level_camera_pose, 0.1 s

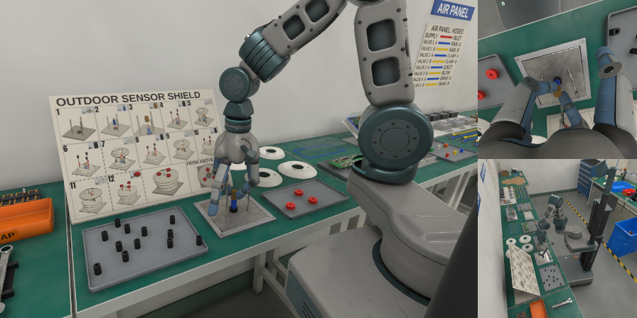R 7 347 603, 0 100 0, -88 0 48, 9, tips 0 -13 156, 97 0 156, 0 15 157, -97 0 156. Base. Camera 411, 2 40 92, 100 -5 0
R502587401500600500412500548009t500500500i500500500m500500500r500500500 B500500500

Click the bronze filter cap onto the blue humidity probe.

R502586401500600500412500548000t500502499i501500500m500497498
